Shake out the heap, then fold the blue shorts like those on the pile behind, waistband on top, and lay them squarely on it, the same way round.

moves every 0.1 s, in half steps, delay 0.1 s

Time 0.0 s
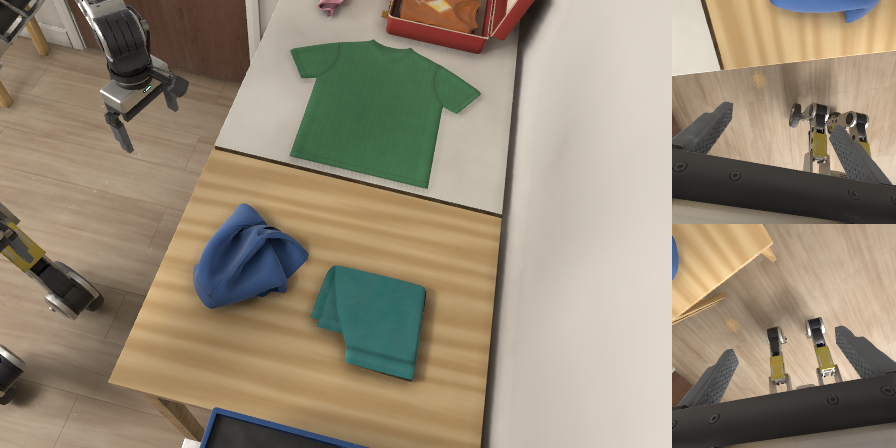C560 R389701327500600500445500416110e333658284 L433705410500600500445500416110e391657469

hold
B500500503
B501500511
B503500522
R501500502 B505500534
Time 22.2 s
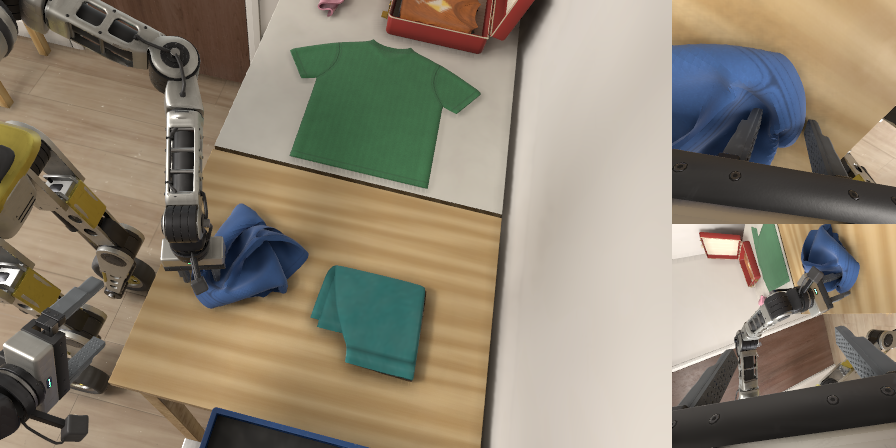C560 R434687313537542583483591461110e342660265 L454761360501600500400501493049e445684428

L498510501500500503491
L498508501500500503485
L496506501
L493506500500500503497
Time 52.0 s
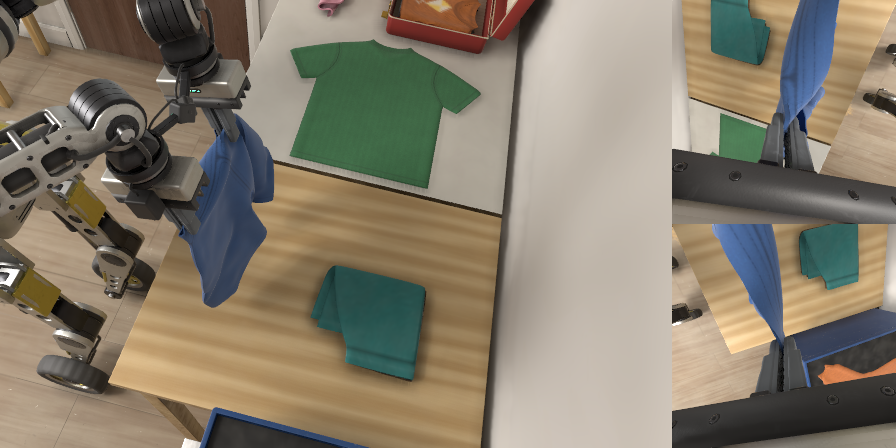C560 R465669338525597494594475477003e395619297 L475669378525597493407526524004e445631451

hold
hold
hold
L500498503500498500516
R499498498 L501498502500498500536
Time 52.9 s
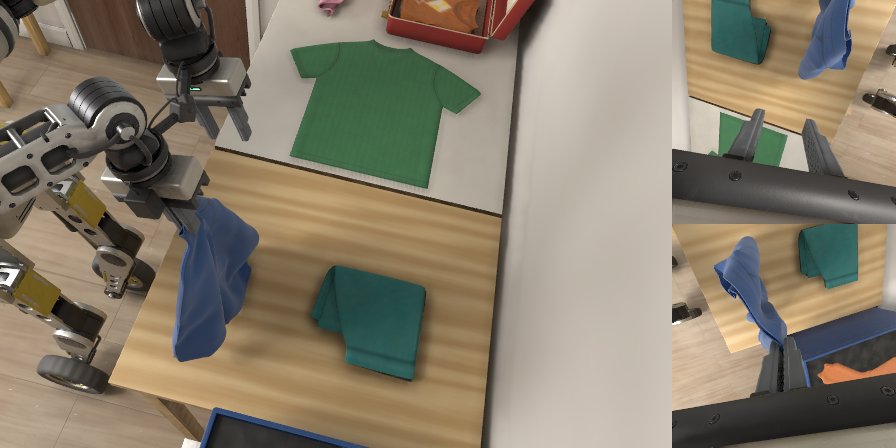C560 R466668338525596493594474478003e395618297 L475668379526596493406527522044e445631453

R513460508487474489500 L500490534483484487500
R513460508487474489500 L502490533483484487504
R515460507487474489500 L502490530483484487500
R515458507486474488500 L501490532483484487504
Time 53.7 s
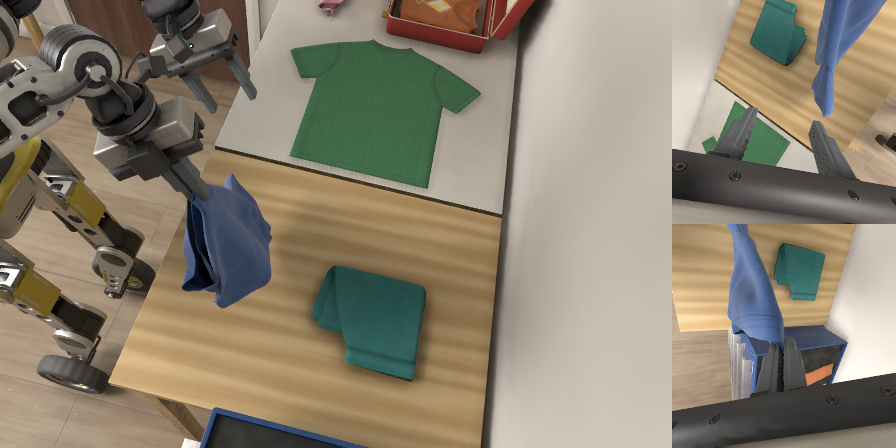C560 R471650341544589488589459521003e393613301 L476664393547585479412547491060e440632476

R519468509483476490500 L501506522477492492500
R524478510480478490500 L498522514474498494500
R527482510480480490500 L497528507472502496500
R527484513481480491500 L496528505469504495500
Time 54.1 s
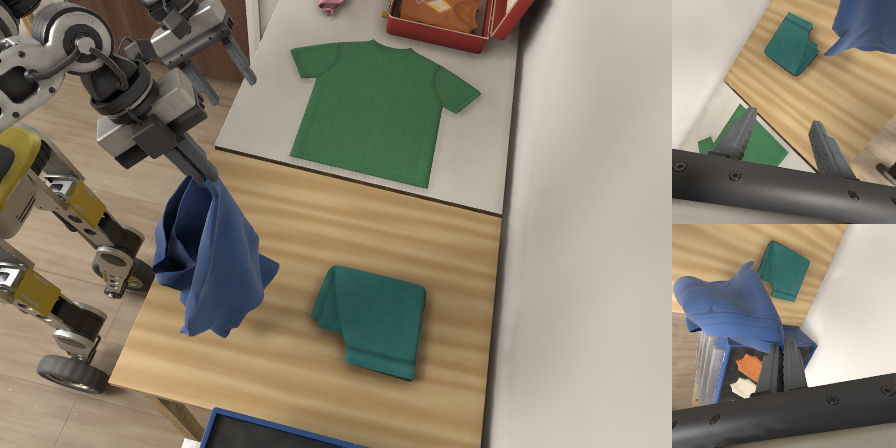C560 R476644343553584485580457541003e394611305 L476666397554578467416549478060e437639487

R527482513481478491500 L495528506469504495500
R525482511480478490500 L495528506470504497500
R526482508480480490500 L495526506470504497500
R525482511480478490500 L496526508469504495500
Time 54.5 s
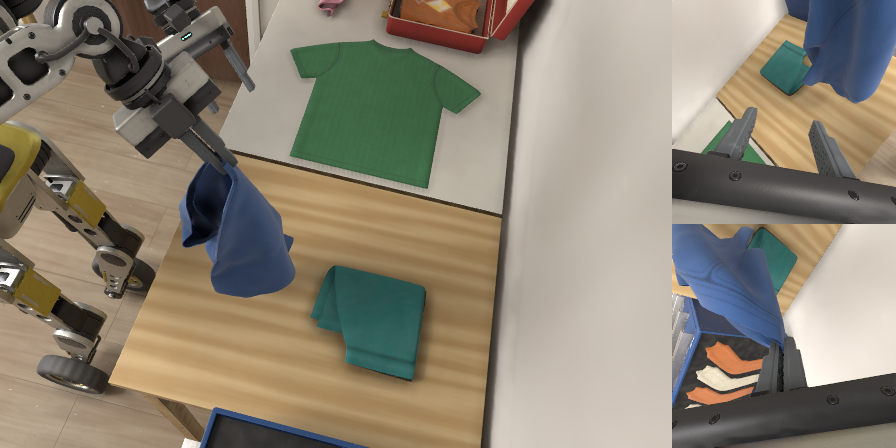C560 R482641345561577482570459559003e396611308 L475672398555566449416546469060e431649498

R527482513481478491500 L496526508469504495500
R527482513481480491500 L496526508469502495500
R525484511480480490500 L496526508471502494500
R525484511479478491500e501494512 L495524506470504497500
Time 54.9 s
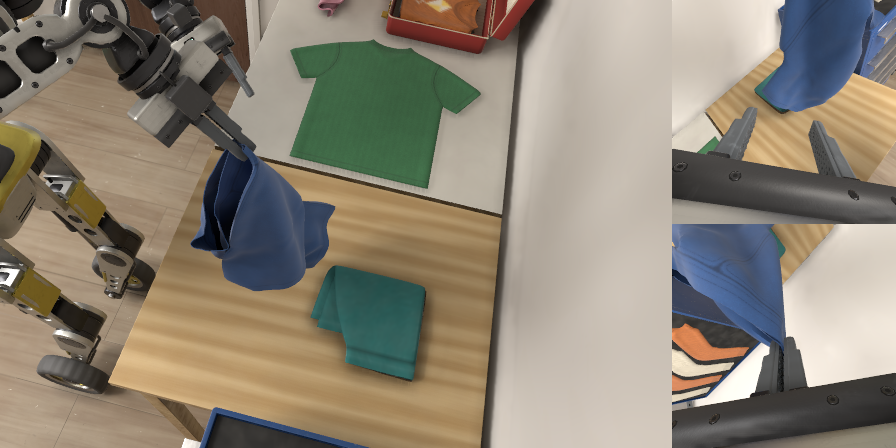C560 R488637348568571481557465575003e398611310 L474678400556550434418541461060e423658506

R526486508477480492500 L496524501470500502500
R526490508477482492500 L497524492469498508500
R526494508475482493500 L496522488468498511500
R525494507475482496500 L499522488468496511500
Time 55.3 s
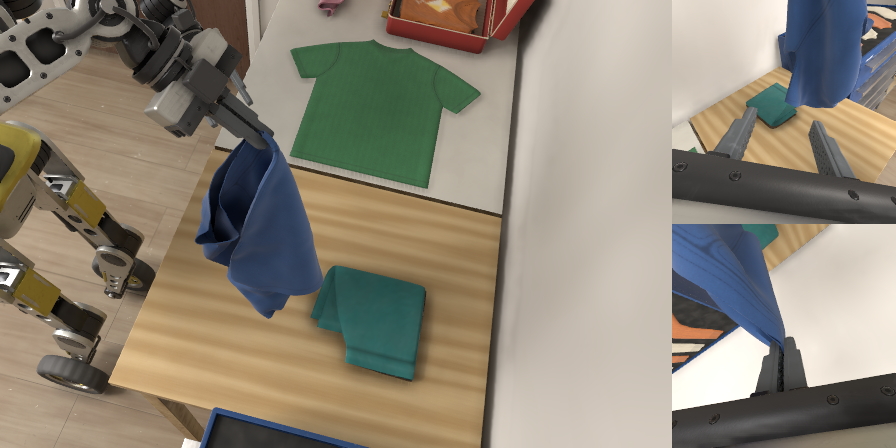C560 R493634350575563480543476587003e399610313 L473683400555535424417529453060e419663509

R524494510476484495500 L497524490468496511500
R526494508475484493500 L496524488468496511500
R526494508474482494500 L497522490468496511500
R523494508476482495500 L499520491471496511500
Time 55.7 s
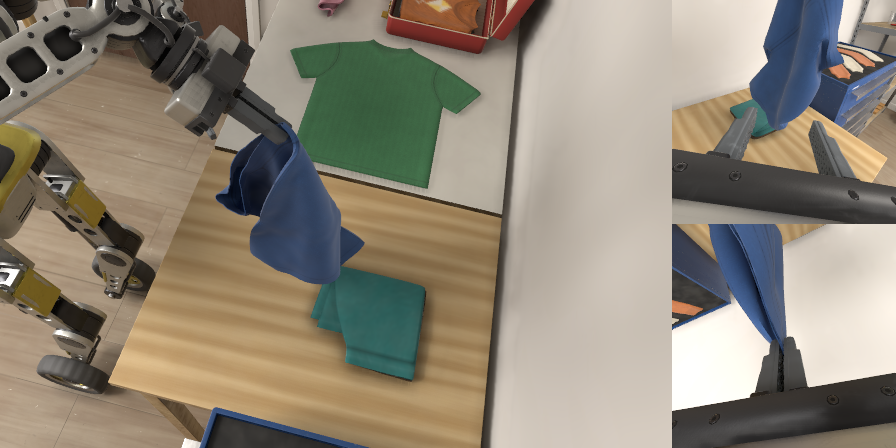C560 R499633352580556479530492595003e401611316 L472688397555521419417510446060e417673509

R514496505486490495500 L499512496481498509500
L499504498
L499500498499500498500
hold
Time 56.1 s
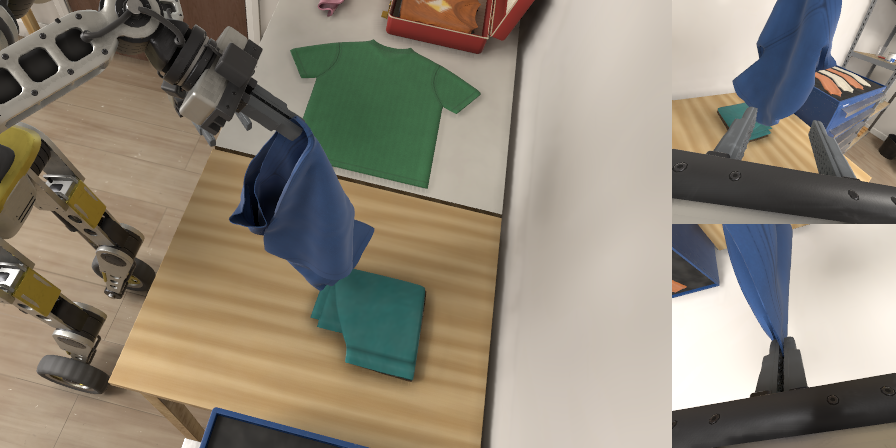C560 R501633353582553479524500597003e402612317 L472690396555514418417500444060e416678508

R500498500498500501500 L500500500
hold
hold
hold
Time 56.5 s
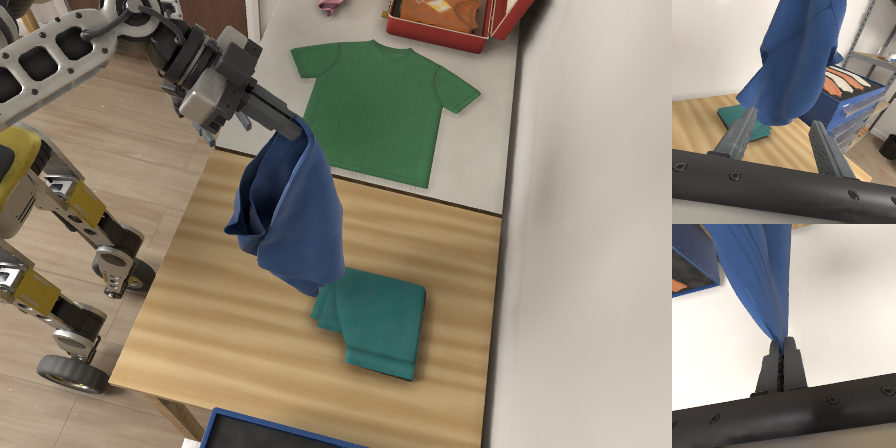C560 R501633353582553479525500597003e402612317 L472690396555514418417500444060e416678508

hold
hold
hold
hold
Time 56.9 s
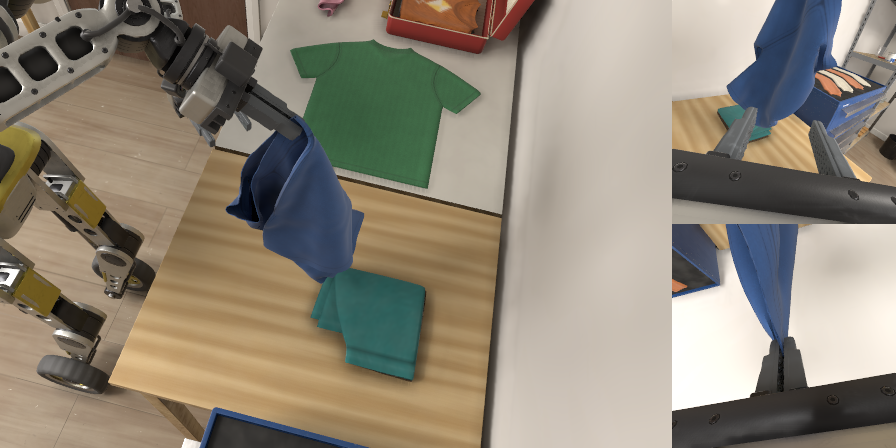C560 R501633353582553479525500597003e402612317 L472690396555514418417500444060e416678508

hold
hold
hold
hold
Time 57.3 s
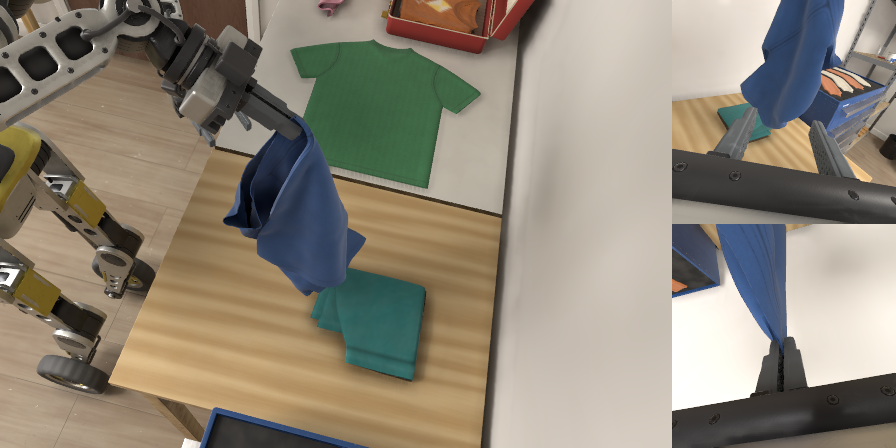C560 R501633353582553479525500597003e402612317 L472690396555514418417500444060e416678508

hold
hold
hold
hold
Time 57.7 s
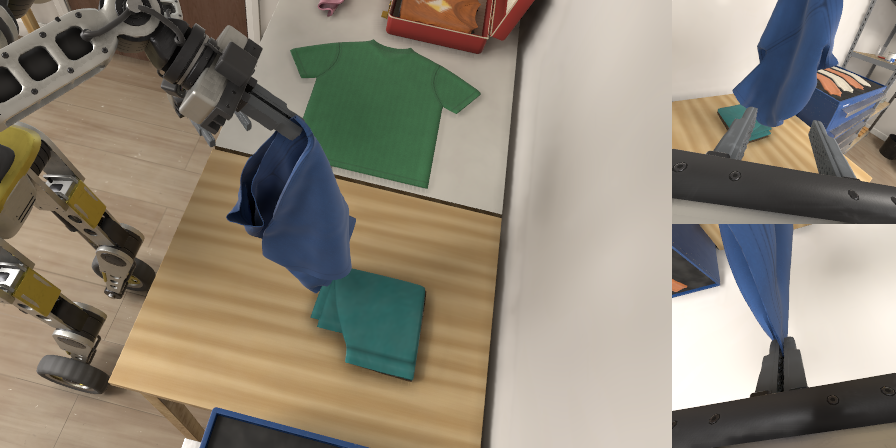C560 R501633353582553479525500597003e402612317 L472690396555514418417500444060e416678508

hold
hold
hold
hold
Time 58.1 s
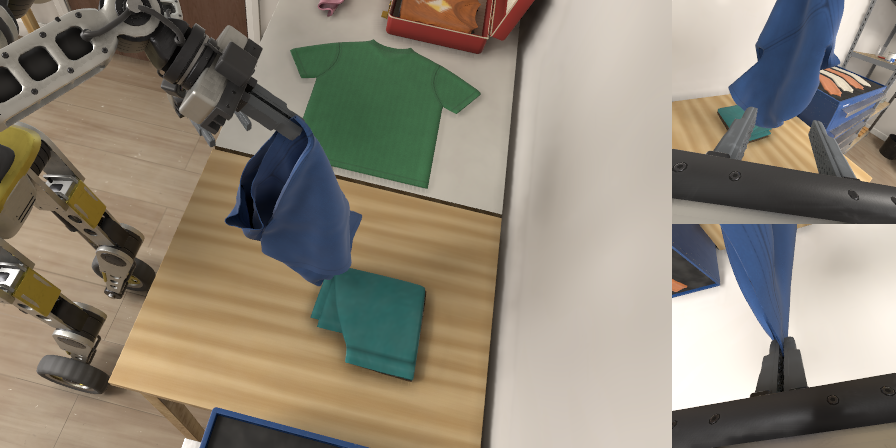C560 R501633353582553479525500597003e402612317 L472690396555514418417500444060e416678508

hold
hold
hold
hold
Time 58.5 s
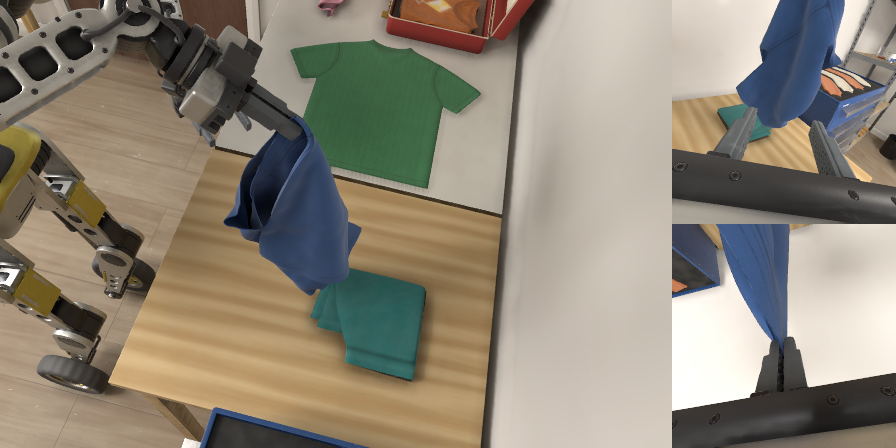C560 R501633353582553479525500597003e402612317 L472690396555514418417500444060e416678508

hold
hold
hold
hold
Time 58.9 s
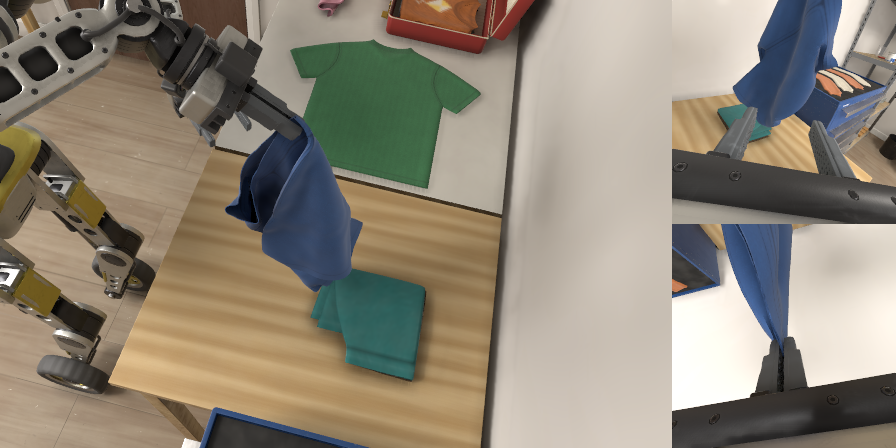C560 R501633353582553479525500597003e402612317 L472690396555514418417500444060e416678508

hold
hold
hold
hold
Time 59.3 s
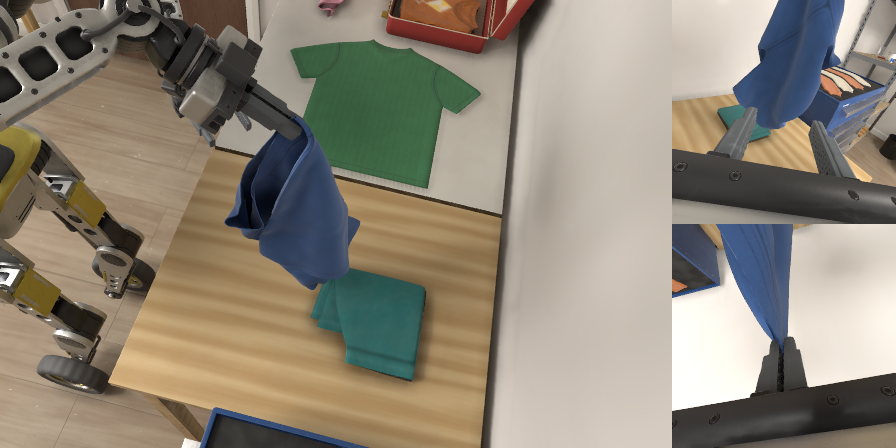C560 R501633353582553479525500597003e402612317 L472690396555514418417500444060e416678508

hold
hold
hold
hold
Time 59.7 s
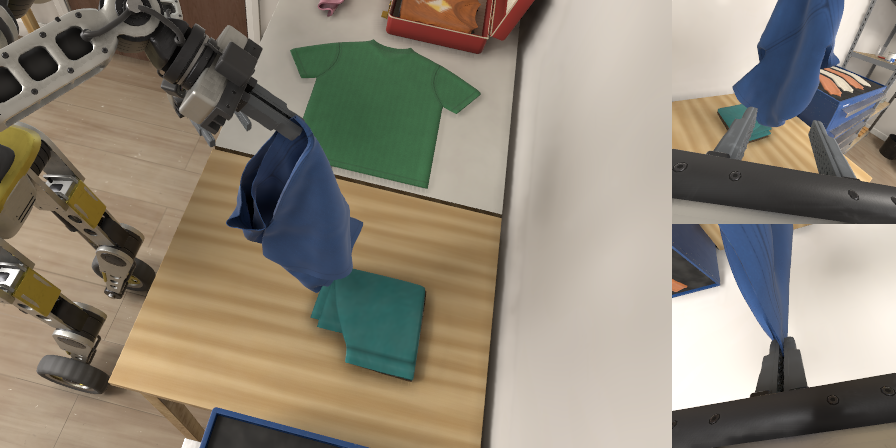C560 R501633353582553479525500597003e402612317 L472690396555514418417500444060e416678508

hold
hold
hold
hold
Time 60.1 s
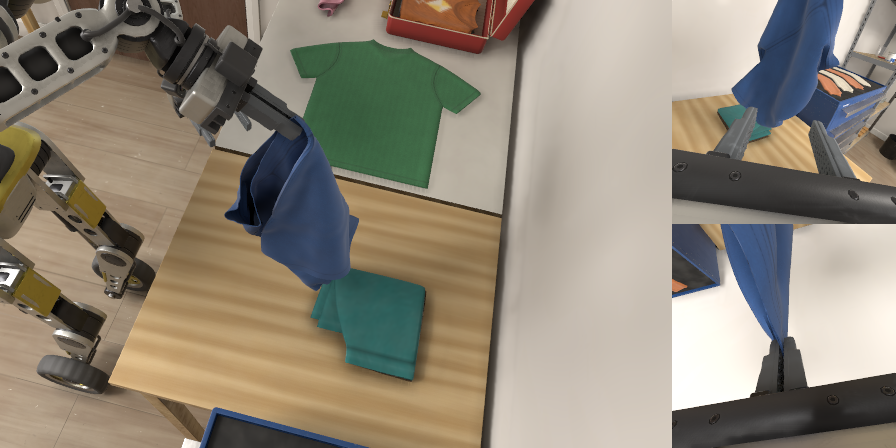C560 R501633353582553479525500597003e402612317 L472690396555514418417500444060e416678508

hold
hold
hold
hold
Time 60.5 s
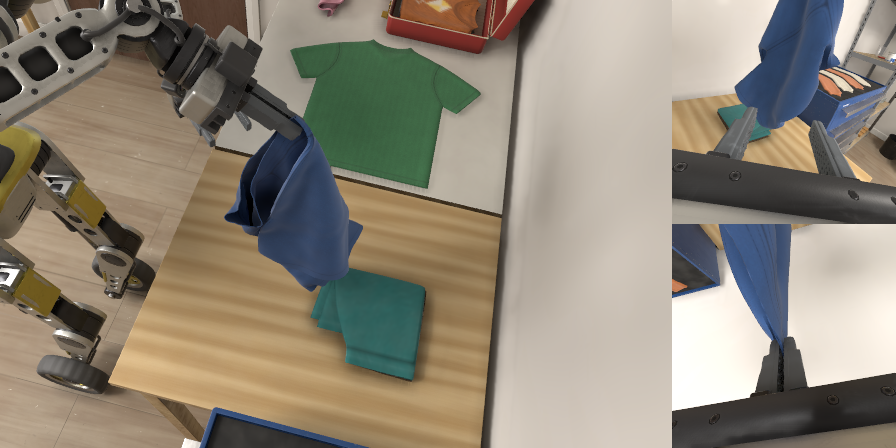C560 R501633353582553479525500597003e402612317 L472690396555514418417500444060e416678508

hold
hold
hold
hold
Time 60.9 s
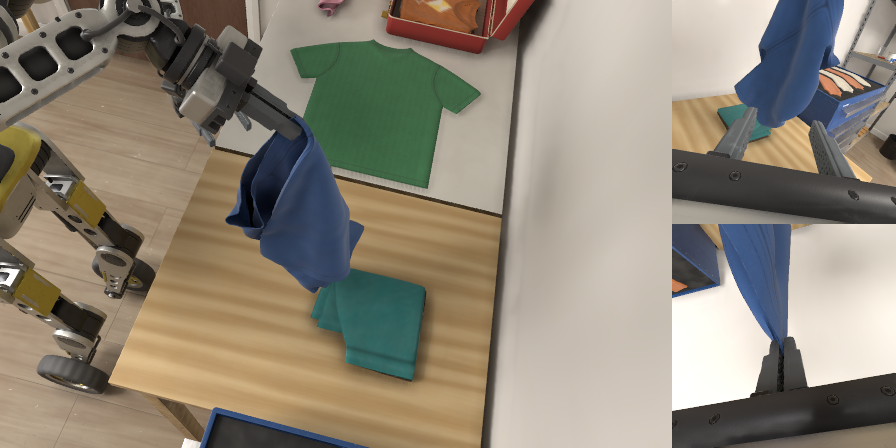C560 R501633353582553479525500597003e402612317 L472690396555514418417500444060e416678508

hold
hold
hold
hold
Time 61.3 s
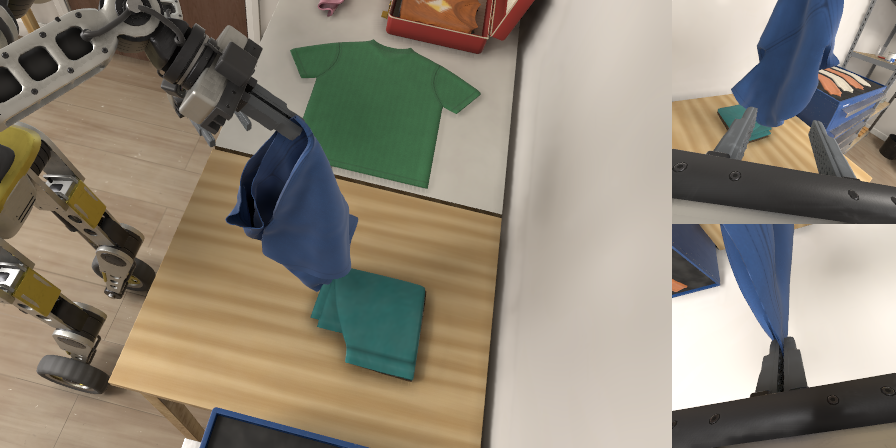C560 R501633353582553479525500597003e402612317 L472690396555514418417500444060e416678508

hold
hold
hold
hold
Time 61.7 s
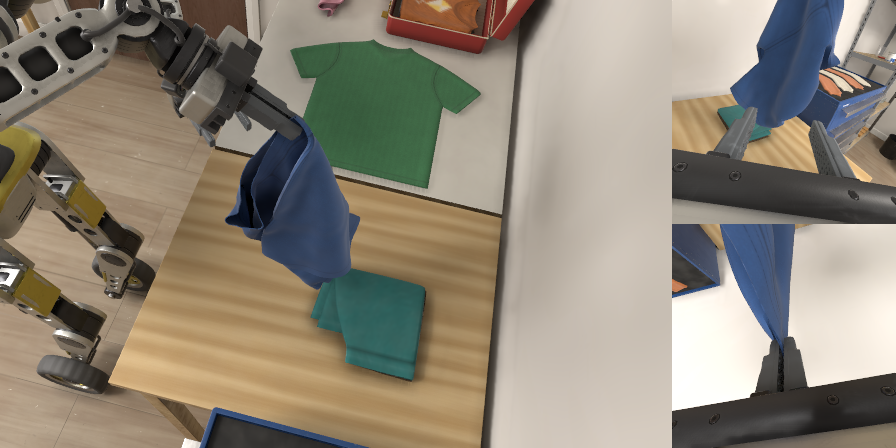C560 R501633353582553479525500597003e402612317 L472690396555514418417500444060e416678508

hold
hold
hold
hold
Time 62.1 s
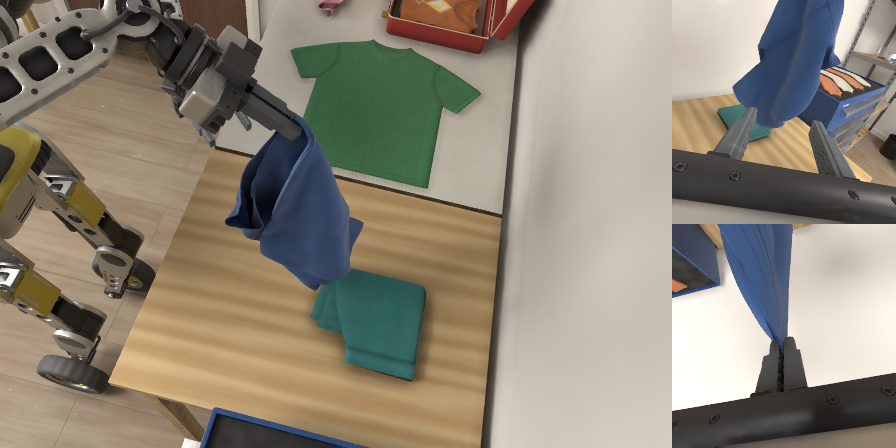C560 R501633353582553479525500597003e402612317 L472690396555514418417500444060e416678508

hold
hold
hold
hold
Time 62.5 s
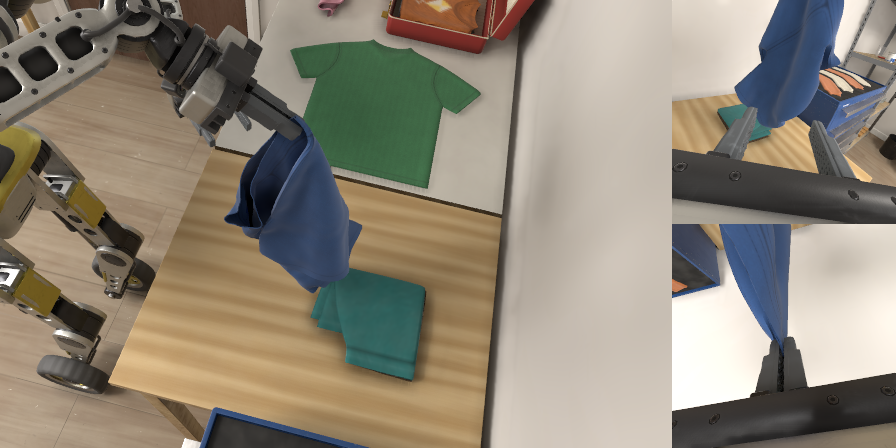C560 R501633353582553479525500597003e402612317 L472690396555514418417500444060e416678508

hold
hold
hold
R493502497510508503500
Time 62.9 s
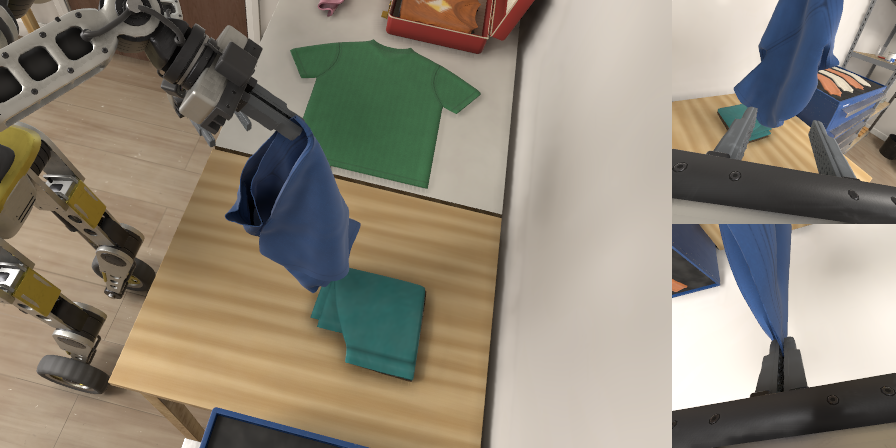C560 R501633353582553479525500597003e402612317 L472690396555514418417500444060e416678508

R486506495519516506500
R484508495522520506500
R484508495525520507500
R484506495525520507500e497496502
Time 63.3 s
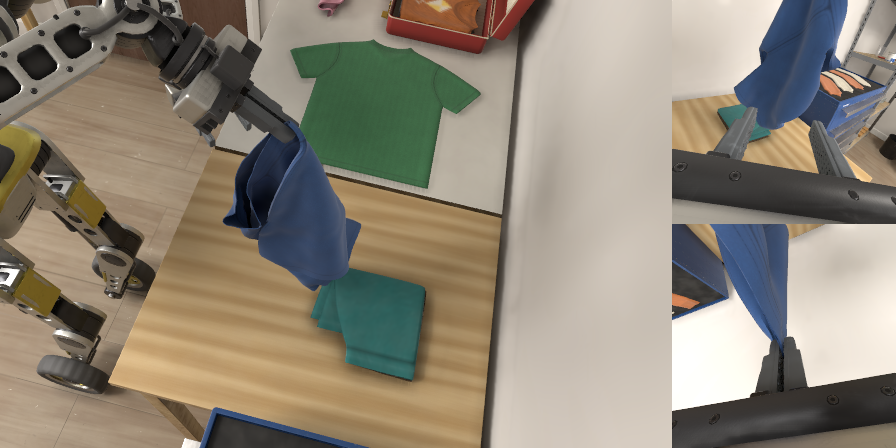C560 R499634352578559477536489593003e402612317 L472690396555514418417500444060e416678508

R483506493523520508500e497496502
R484506495522520506500e498498501
R485506496524520505500
R484506495525520507500
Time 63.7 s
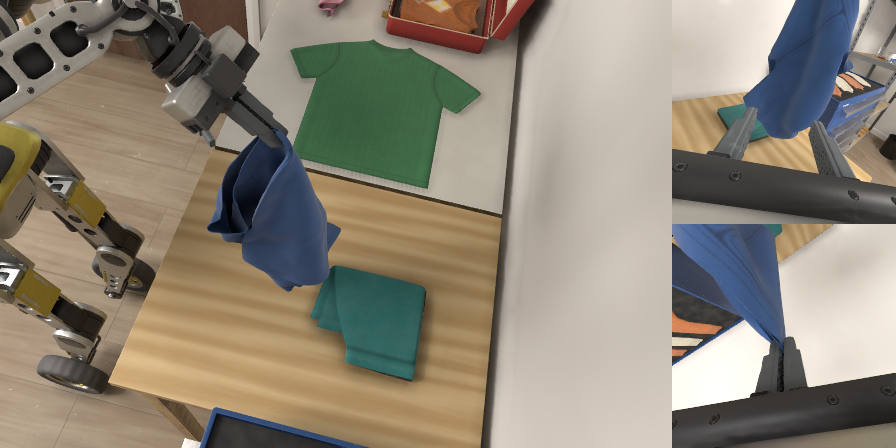C560 R495636350571567477550475583003e402611317 L472690396555514418417500444060e416678508

R484506495523520508500
R484506495523520508500
R483508497523520508500
R484508495523520508500
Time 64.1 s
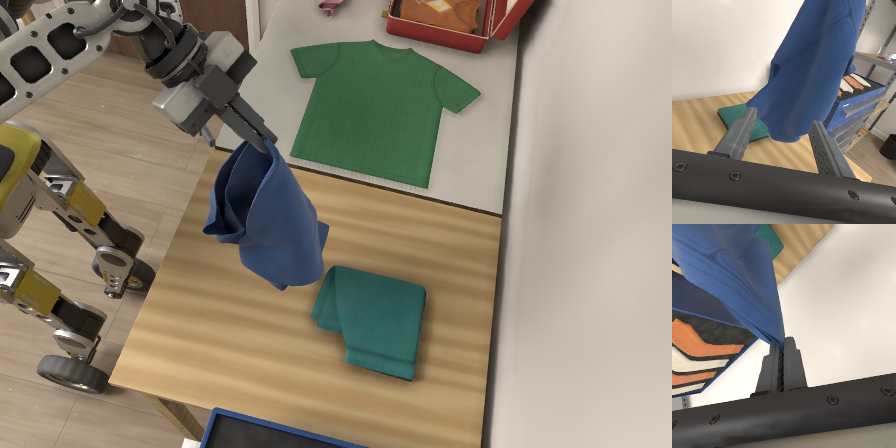C560 R492637349564574480563464569003e402612316 L472690396555514418417500444060e416678508

R484506495525520507500
R485506496525520507500
R485506496522522506500
R486506498518524504500
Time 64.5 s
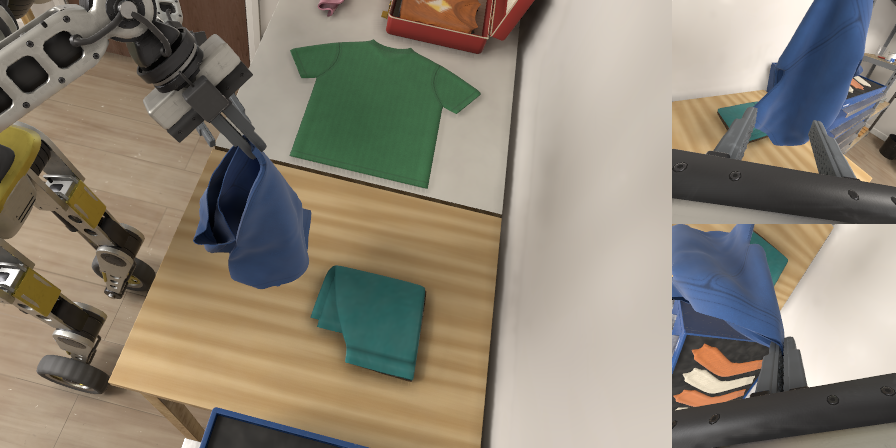C560 R488639348557581485574457551003e402613314 L472690396555514418417500444060e416678508

R487506499515528504500e496492508
R489506498514530505500
R489504498514530505500
R489506498514530505500
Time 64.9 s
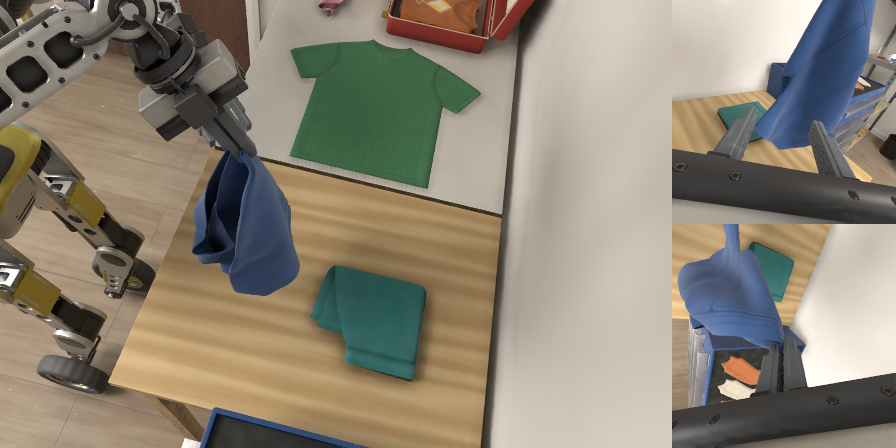C560 R486640348551584483584455529003e402612316 L472690396555514418417500444060e416678508

R488506497512530503500
R488506497512530503500
R489506498514530502500
R489506498515530504500
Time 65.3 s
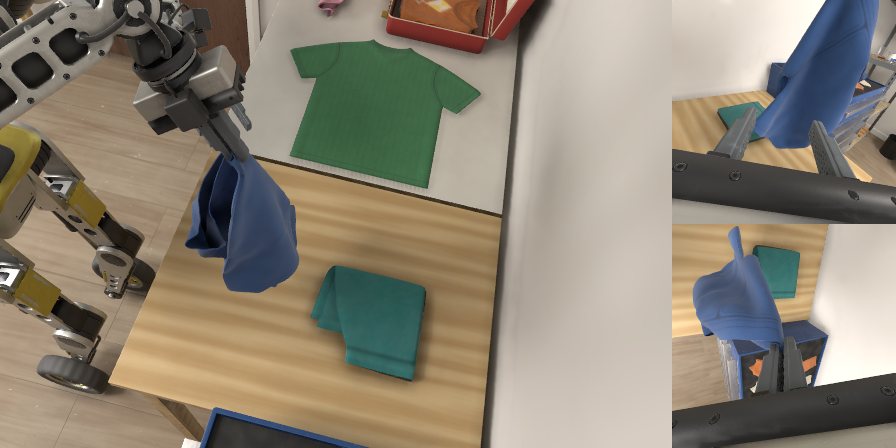C560 R483641347545587481589456505003e402612317 L472690396555514418417500444060e416678508

R489506498514528505500
R488506501514528505500e499496508
R488506501512530503500
R489504498514530502500
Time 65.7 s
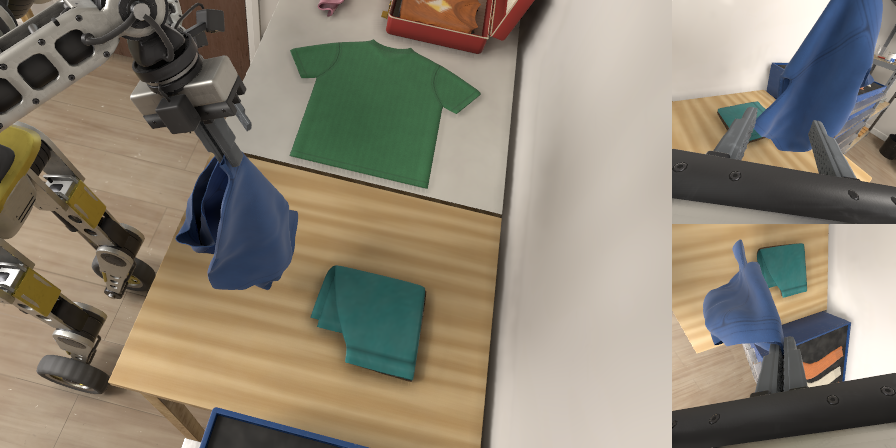C560 R481643347538591481589459481003e402611319 L472690396555514418417500444060e416678508

R489504498515530504500
R489506498514530505500 L500500500
R488506501514530505500
R488506501512530503500
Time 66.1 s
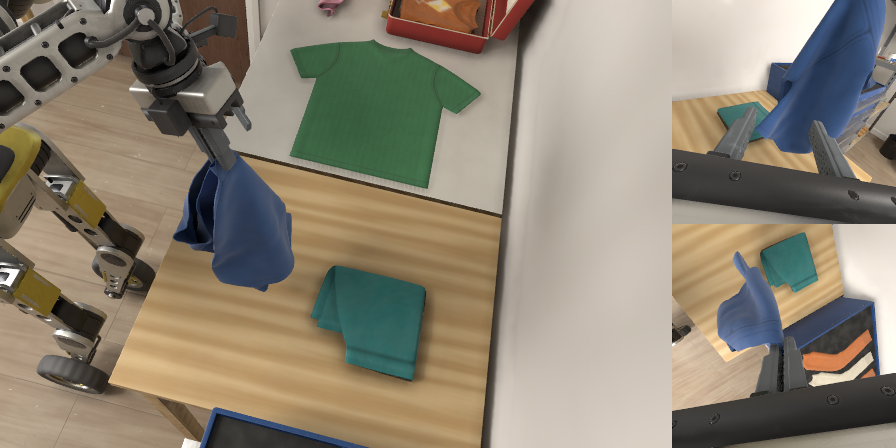C560 R478644347531594483583465457003e403612319 L472690396555514418417500444060e416678508

R489506498514528502500
R489506498515528504500
R487504499514530505500e497496500
R488504501514530505500e496496501
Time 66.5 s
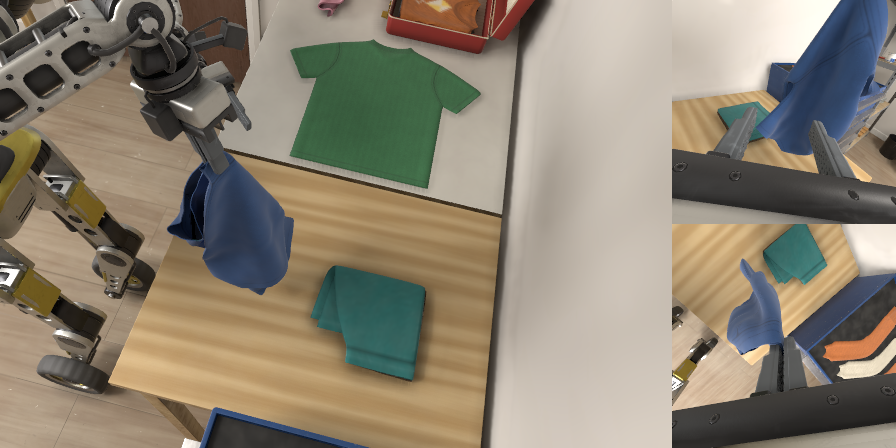C560 R476646347525596487572473436003e403612318 L472690396555514418417500444060e416678508

R490504503514530502500
R490506500514530502500
R490506500514530505500
R488504501514530505500
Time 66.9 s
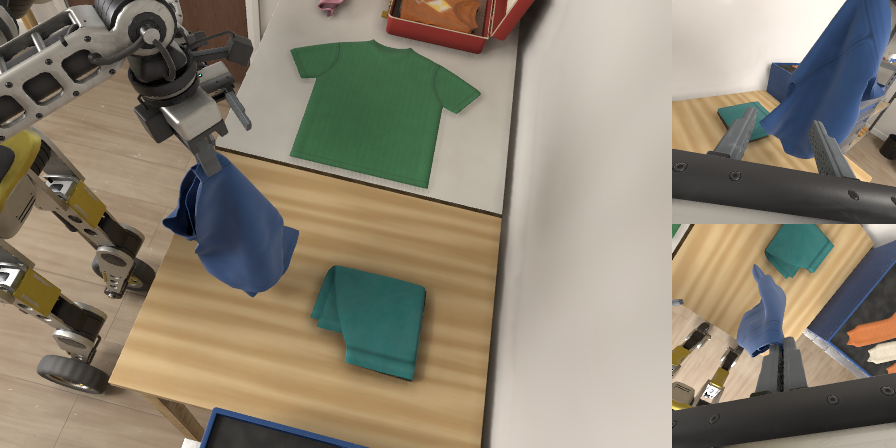C560 R473647347520598491556481419003e403613317 L472690396555514418417500444060e416678508

R490504503512526503500
R493502500508516501500
hold
hold
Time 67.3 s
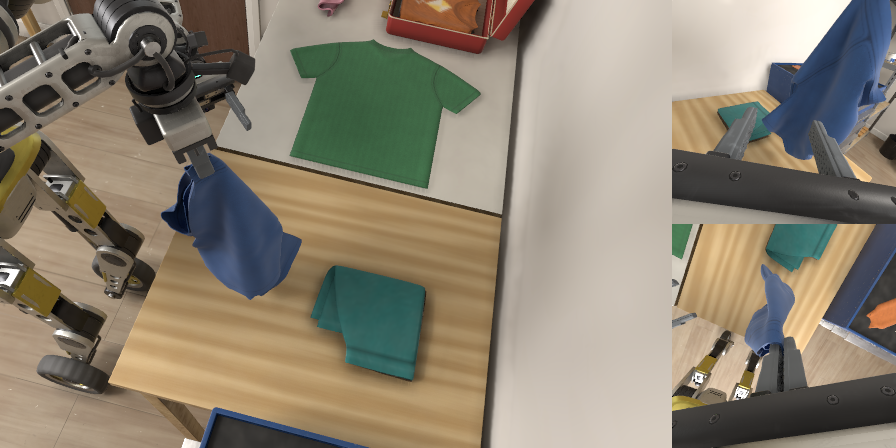C560 R472648347517599496543489410003e402613315 L472690396555514418417500444060e416678508

hold
hold
hold
hold
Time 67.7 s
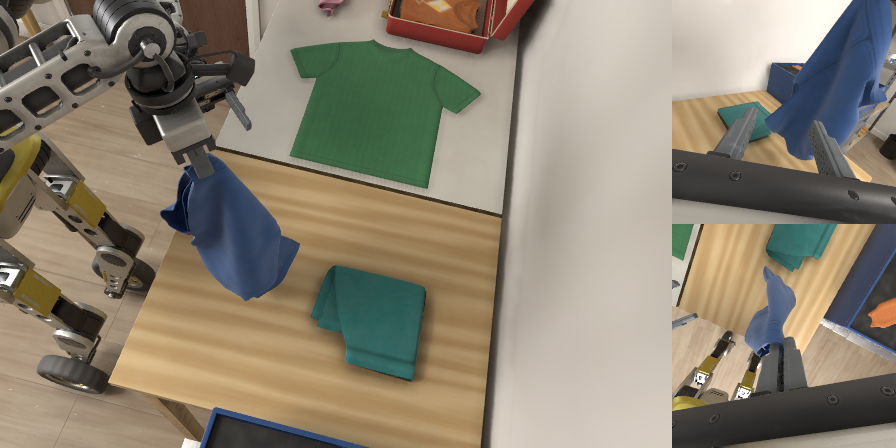C560 R472648347517599496543489410003e402613315 L472690396555514418417500444060e416678508

hold
hold
hold
hold
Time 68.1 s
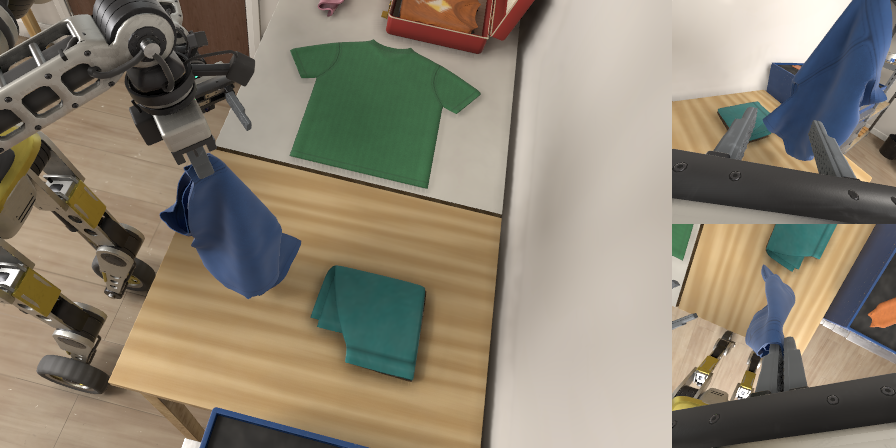C560 R472648347517599496543489411003e402613315 L472690396555514418417500444060e416678508

hold
hold
hold
R500500500
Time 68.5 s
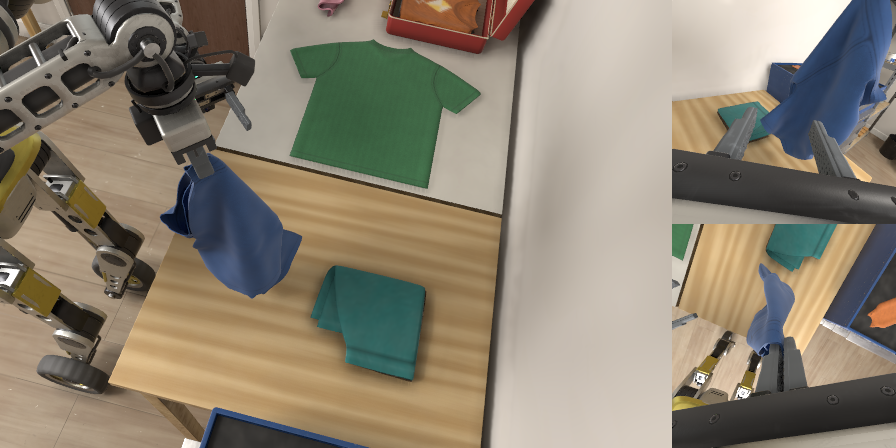C560 R472648347517599496543489411003e402613315 L472690396555514418417500444060e416678508

hold
hold
hold
hold
